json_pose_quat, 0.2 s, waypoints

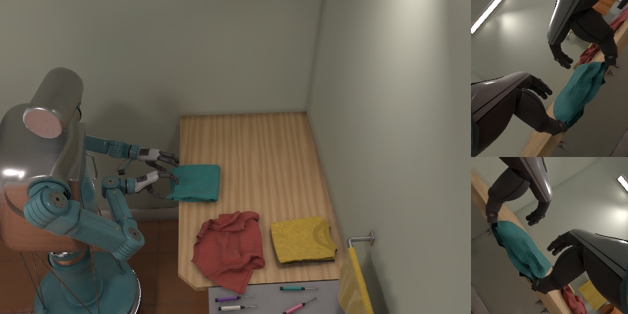R 417 81 813, 71 -5 -70, 69 24 68, 72, tips 15 3 124, 21 90 126, 4 90 125. L 427 200 813, 71 -5 -70, -65 33 -68, 66, tips 15 -6 125, 21 -87 126, 4 -87 126. Base. Camera 482 -1171 2220, 11 70 -71, 99 -14 2
{"right": {"position": [0.417, 0.081, 0.813], "rotation": [0.317, 0.576, 0.722, 0.218], "gripper": 0.072, "thumb": [0.015, 0.003, 0.124], "index": [0.021, 0.090, 0.126], "middle": [0.004, 0.090, 0.125]}, "left": {"position": [0.427, 0.200, 0.813], "rotation": [0.302, -0.524, 0.759, -0.242], "gripper": 0.066, "thumb": [0.015, -0.006, 0.125], "index": [0.021, -0.087, 0.126], "middle": [0.004, -0.087, 0.126]}, "base": [0.000, 0.000, 0.000]}

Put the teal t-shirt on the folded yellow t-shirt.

{"right": {"position": [0.413, 0.082, 0.795], "rotation": [0.371, 0.557, 0.698, 0.254], "gripper": 0.080, "thumb": [0.015, -0.001, 0.124], "index": [0.021, 0.093, 0.126], "middle": [0.004, 0.094, 0.125]}, "left": {"position": [0.422, 0.200, 0.796], "rotation": [0.352, -0.507, 0.734, -0.284], "gripper": 0.079, "thumb": [0.015, 0.001, 0.125], "index": [0.021, -0.094, 0.126], "middle": [0.004, -0.094, 0.126]}, "base": [-0.001, 0.000, 0.000]}
